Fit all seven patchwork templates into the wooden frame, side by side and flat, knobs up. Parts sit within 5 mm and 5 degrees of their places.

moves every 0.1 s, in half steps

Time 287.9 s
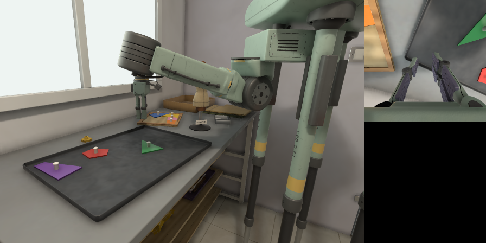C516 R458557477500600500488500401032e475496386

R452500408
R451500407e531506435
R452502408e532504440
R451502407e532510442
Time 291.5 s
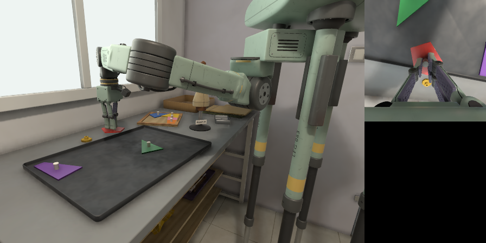C516 R435558439500600500463500407011e485502364

R540494604500536500500
R540496604500536500500e462498563
R538496602501534499500e465496566
R541496605501536499500e465500572
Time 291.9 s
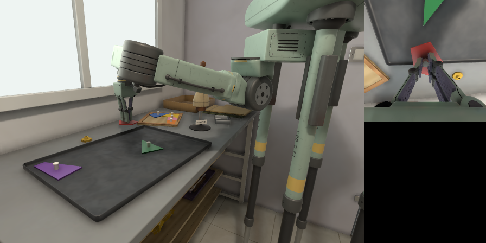C516 R444557462500600499440500420011e477501378

R540498604501536501500e468500577
R538500602501536501500e471502580
R540500601501534499500e474502586
R541500605501536499500e479502590
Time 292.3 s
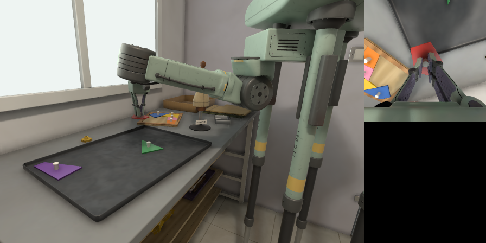C516 R454557487501600499419500442011e470502396

R540502601501534501500e484504590
R540502601501534501500e490502592
R540502604500536500500
R540502604500536500500
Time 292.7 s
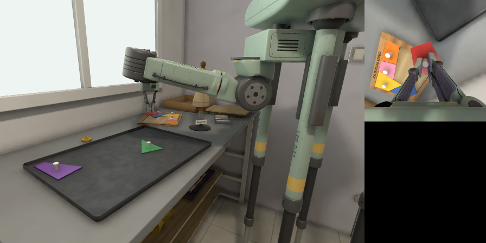C516 R463557510500600499406500466011e467502418

R538504602501534501500e506510599
R538506599503534500500e513506594
R537512595503536500500e517508590
R534520587501536501500e519514584
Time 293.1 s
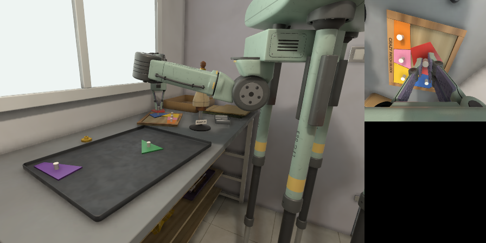C516 R471559531500600499400500493011e470504439

R523528557501528501500e513518553
R509532528503520500500
R500522508503512500500
hold
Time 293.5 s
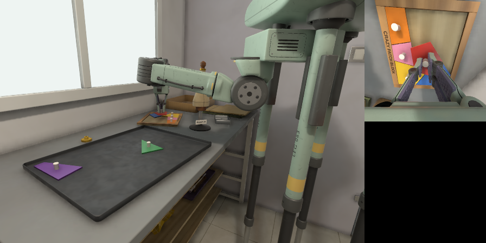C516 R473565537500600500400500506011e472508447

hold
hold
hold
R501510499500498500500
R501520499
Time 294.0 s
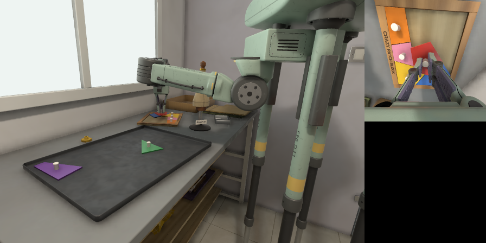C516 R473565537500600500400500505011e472509447

R501524499
R500524500
R500520500
R501514501
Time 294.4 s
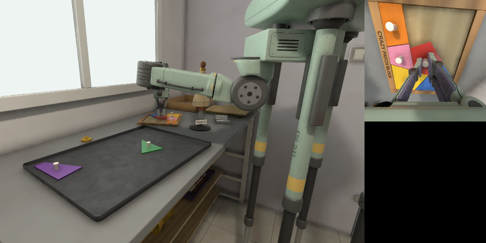C516 R473571537500600500400500505011e471511446

R502508504
R503506506
R502504504
R500502503
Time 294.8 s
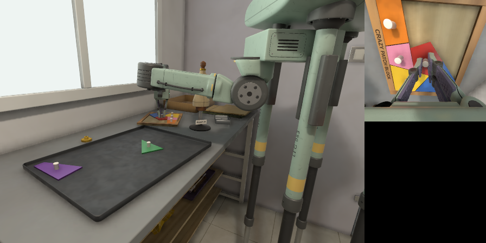C516 R474572538500600500400500505011e471512447

hold
hold
hold
R500500500500498500521
hold
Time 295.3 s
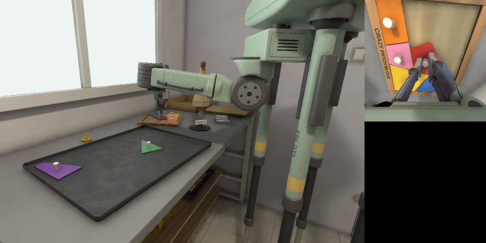C516 R474572538500600500400500505012e471512447

hold
hold
hold
hold
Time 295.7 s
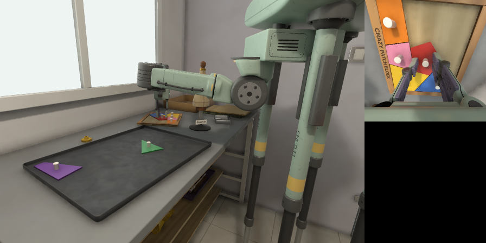C516 R474572538500600500400500504032e471512448

hold
hold
R499480499e501484499
R498458493e501472496
R499442466499502501500e495466470
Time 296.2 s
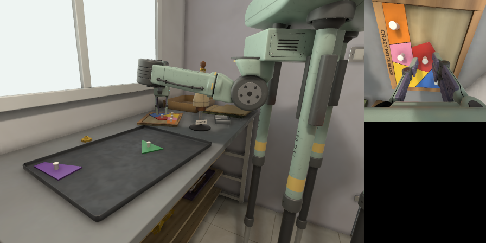C516 R473568538500600500400500504032e471509447

R500444439e487472444
R498458415499502499500e483474418
R496474397499504499500
R497486387499504499500
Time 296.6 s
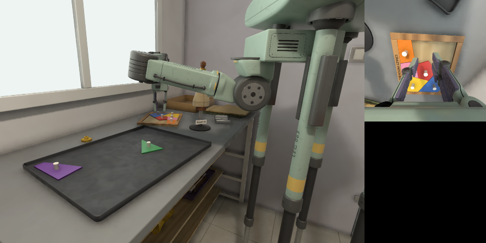C516 R473558517499600500400499507032e468504430

R498492385499504499500e491498387
R498496385499504499500e500496387
R497496387499504499500e507500388
R498498388499504499500e514504389
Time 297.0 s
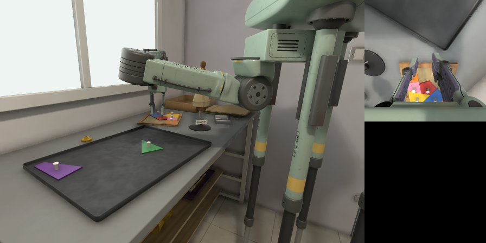C516 R472557496499600500400499509032e468504406

R498500388499504499500e521506390
R498500385e529508387
R497500387499504499500e536510391
R497502387499504499500e545514391
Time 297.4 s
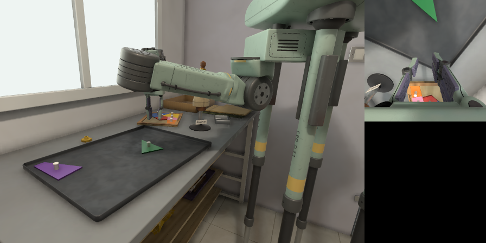C516 R472557469499600500401499513032e474505382

R497502384499504499500e553518394
R497504387499504499500e559522399
R497506390499504499500e565524405
R497512395e568522416
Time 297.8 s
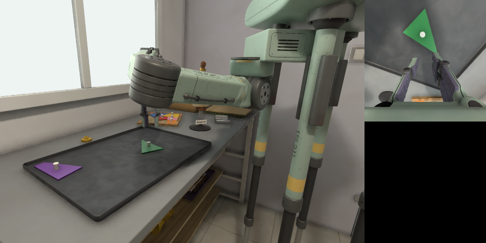C516 R471558444500600500401500515032e487510359

R497520407499502499500
R500528439499504499500
R499532469
R498522490
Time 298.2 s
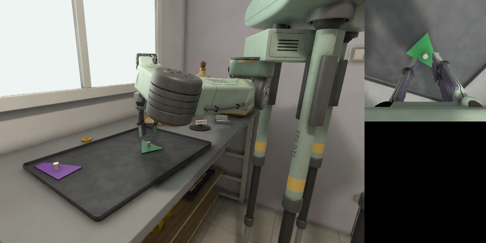C516 R471564432500600500401500517032e498516347

hold
hold
hold
R501512501
R501524501
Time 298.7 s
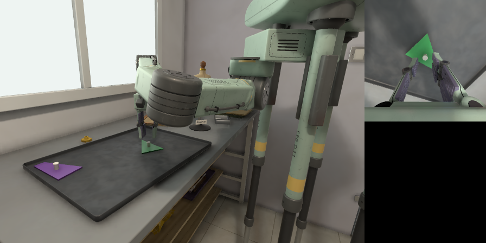C516 R471565432500600500401500517032e498517347

R501534501
R500534500
R500528500
R500520500500500500467
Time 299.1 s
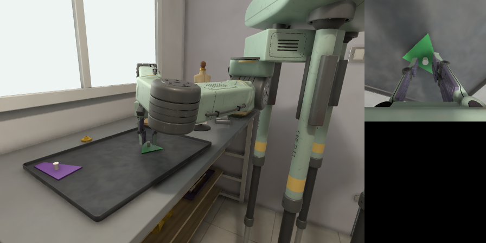C516 R471572433500600500401500517032e498521347

R500512500e501500499
hold
R500500500
hold
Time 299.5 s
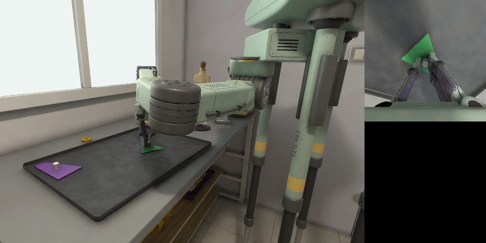C516 R471573433500600500401500517013e498521347

hold
hold
hold
hold
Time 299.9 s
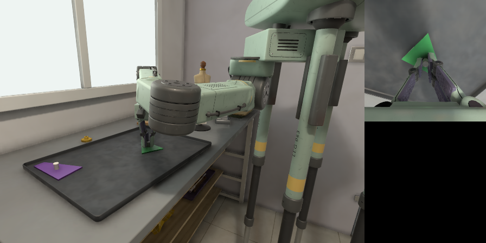C516 R471573433500600500401500517011e498521347

R500480500
R500458506
R497442527500502503500
R492438553499506501500
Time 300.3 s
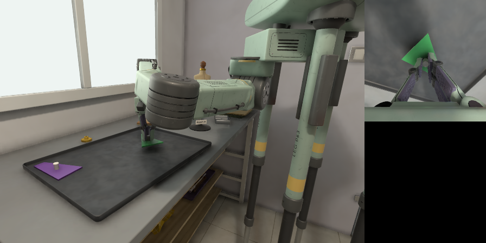C516 R471567434500600500401500517011e496517349

R488454580500508500500e437460570
R487470601501508499500e429468587
R488484606500508500500e432476593
R486490608501508501500e439484597
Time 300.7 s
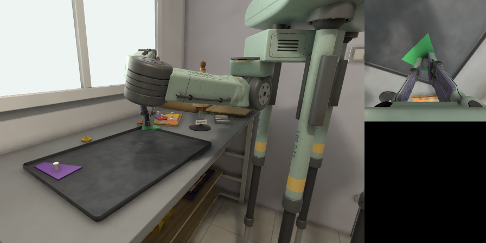C516 R468558455500600499403500523011e481510367

R485494609501508501500e445490602
R486498608501510501500e455488600
R486500611501510501500
R485498609501508501500
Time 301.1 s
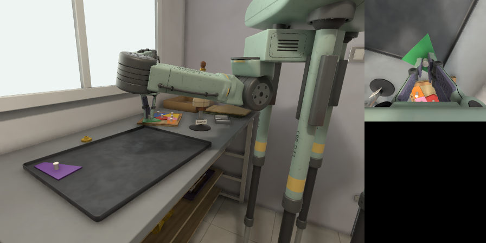C516 R465557478500600499405500530011e471507389

R485500607501508501500e476496604
R486502608501508501500e483496602
R486502605501508501500e490500601
R485504607501510501500e496504603
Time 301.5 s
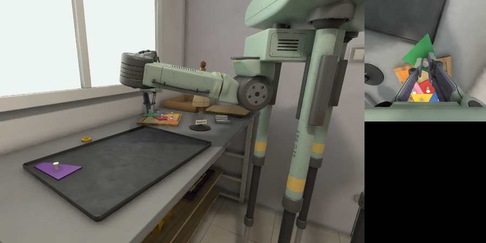C516 R462557502500600499406500535011e467507413

R483504608501510501500e503504605
R485508604501508501500e510504603
R485514601501508501500e516508597
R486522588501508501500e518512586
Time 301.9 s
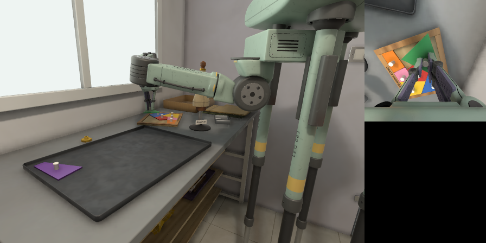C516 R459559525500600499409501542011e469508437

R492530555501508501500e511518552
R495534526e505516518
R496524507
R497510500
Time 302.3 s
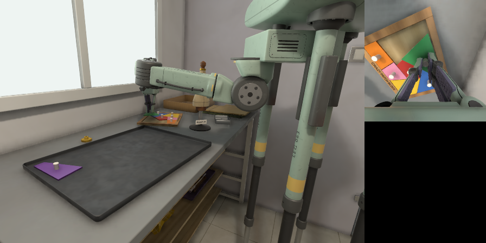C516 R458565533500600499411500545011e471510444

hold
R499500499500502500500
hold
hold
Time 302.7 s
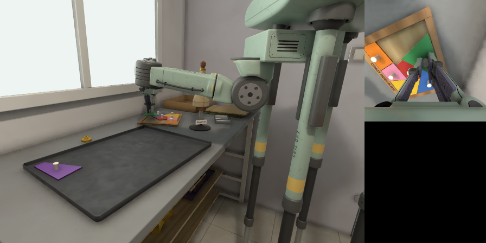C516 R458565533500600500411500546011e470511444

R500510500
R499520499500502500500
R499526499
R500524500
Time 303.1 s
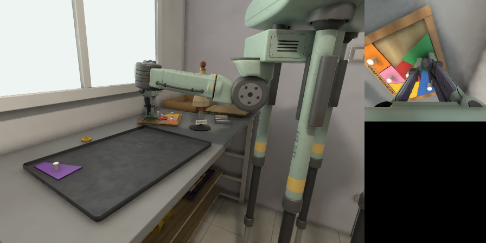C516 R458568533500600500411500546011e470513444

R501520499
R500514500
R499510504
R500506508
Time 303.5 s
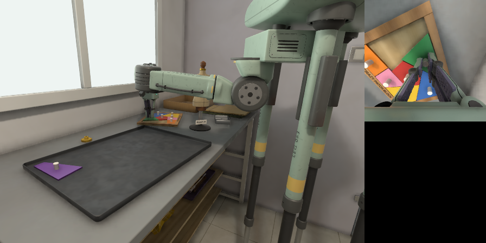C516 R458572533500600500411500546011e470515444

R499502507
R499502504
hold
hold
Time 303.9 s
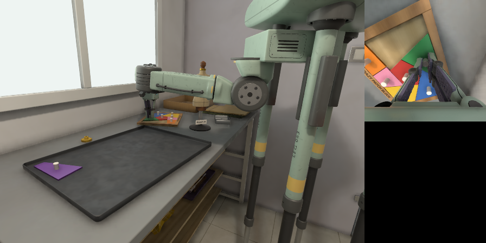C516 R458572534500600499412500547011e470515445

R500502500500500500521
hold
hold
hold
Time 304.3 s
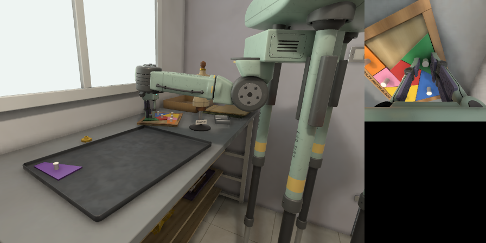C516 R458573534500600499412500547025e470515445

hold
hold
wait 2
R500496500
R499478499
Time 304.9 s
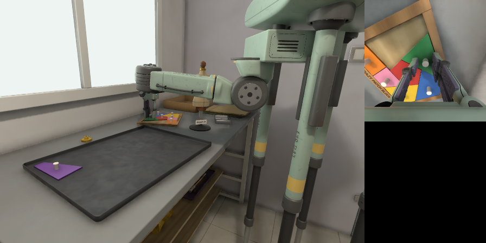C516 R458572534500600499412500547033e470515445

R497460492
R491448466e493470463
R481446438501500499500e487466435
R471460415
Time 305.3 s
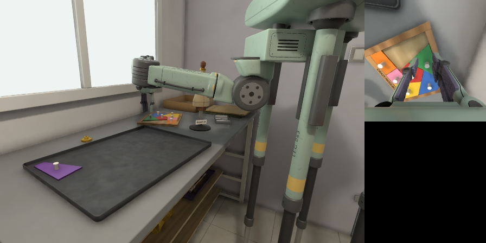C516 R455561525500600500412500547032e469509438

R467476401
R466486396e489494404
R466490393e496492400
R466492393
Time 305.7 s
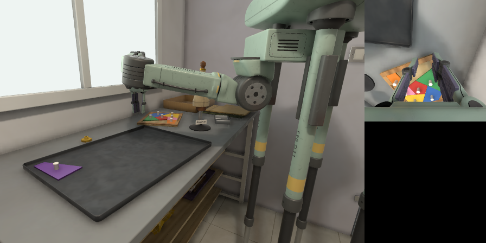C516 R448558505500600501412500547032e466508417

R464496392
R466498396e510504411
R466498393500498500500e516498410
R466498393e520498415
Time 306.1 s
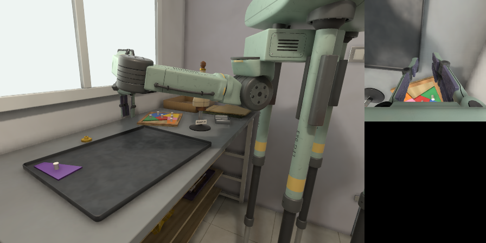C516 R440557479500600501411499546032e469508396

R466498396
R464500392
R464500392e528504430
R466500396e529498437
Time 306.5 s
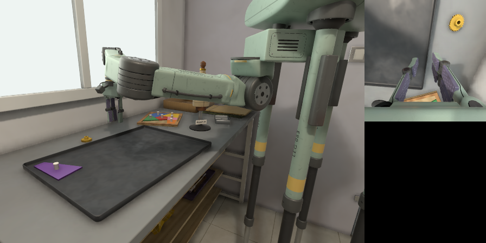C516 R432557456500600501411499546032e475510379

R466500393
R466500393
R466500393e532504448
R466502396e531498455
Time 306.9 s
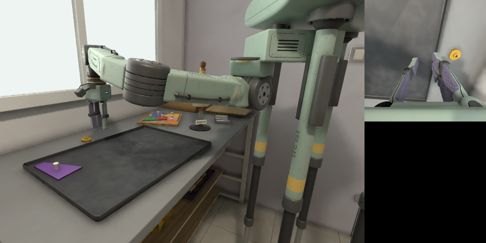C516 R426557435500600501411499546032e482511366

R464502395497498500500e531502458
R464502392e530502462
R466504393e527504465
R466506393e526506470
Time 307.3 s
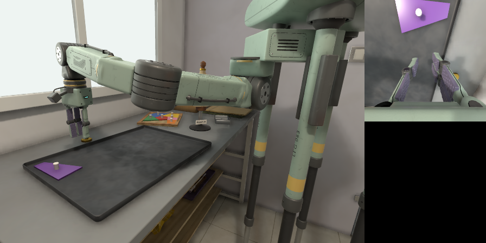C516 R417558409500600501411500545032e488512357

R466506396e523502475
R467512401
R471516412
R481528441
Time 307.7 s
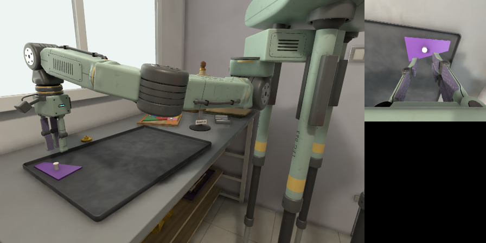C516 R411560391500600501411500545032e492514353

R489532468
R495522490
hold
hold
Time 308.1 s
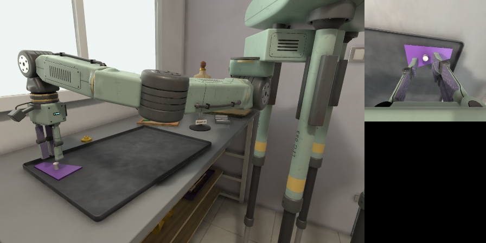C516 R410565386500600500411500545032e493516352

hold
R500510503
R500522503
R500532503e503510497
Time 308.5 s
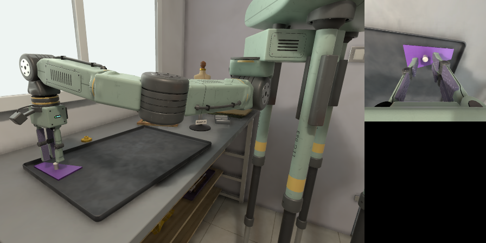C516 R410568387500600500411500545032e493517352

R501534501
R501526501
R500518500500500500467
R500510500
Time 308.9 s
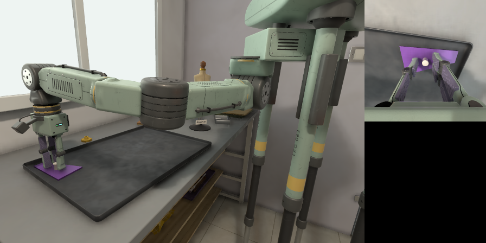C516 R410573387500600500411500545031e493520352

hold
R500502500
hold
hold
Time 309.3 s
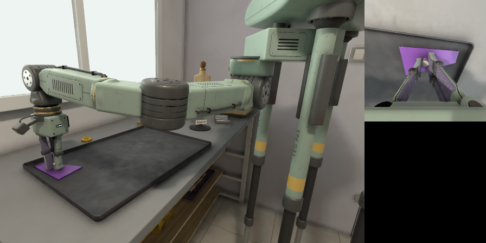C516 R410573387500600500411500545012e493520352

hold
hold
hold
R500478500
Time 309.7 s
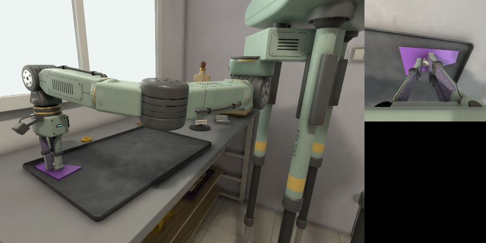C516 R410573387500600500411500545012e493520352

R503456506
R512442531500498500500
R526442557500494500500e497468506
R536456581500492500500e495472509
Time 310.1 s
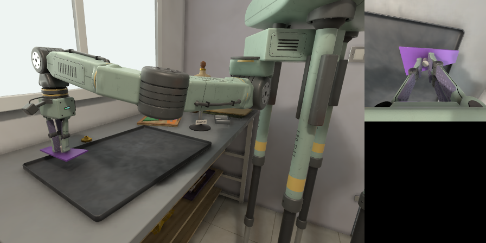C516 R414561396499600500409499543012e492515352

R542472595500492500500e492482512
R545484603501492499500e482492519
R545490603501490499500e477496525
R545494603501490499500e477492528
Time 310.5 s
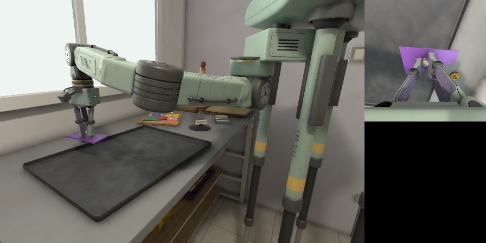C516 R424558418499600500407500536012e489512356

R544496602501490499500e474492530
R547496605501490499500e470494538
R545496603500490500500e470494540
R545500603500492500500e466494551
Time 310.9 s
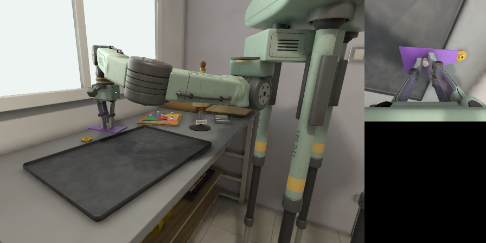C516 R433557440499600500404500529012e483510364

R545498603501492499500e468490552
R545498601501490499500e466490559
R544498602500490500500e467492565
R545500603501490501500e468492569
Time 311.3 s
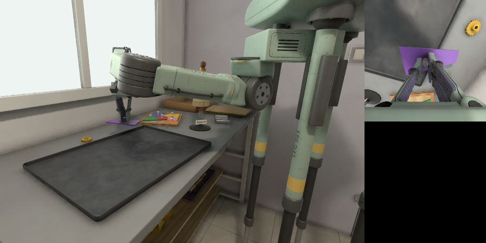C516 R442557460500600499403500523012e476508377

R545500603503490500500e471492572
R545500603501492499500e473492579
R544502599500492500500e476494584
R544502599500490500500e480494588
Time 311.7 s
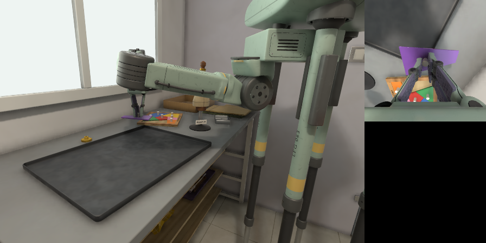C516 R452557482500600499401500516012e469506395

R545502603503490500500e484496590
R544504602501490501500e490496589
R544506602501490501500e494496594
R542510595500492500500e500498591
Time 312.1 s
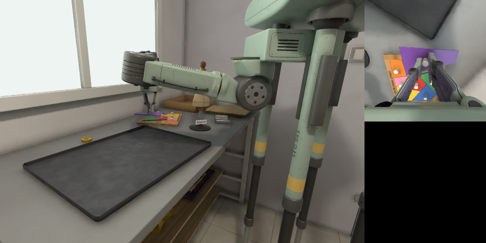C516 R463558508500600500400500508012e467505415

R538518585501492499500e502508579
R526528557503492500500e501516551
R511532527501494501500e501512523
R505520510e500506506
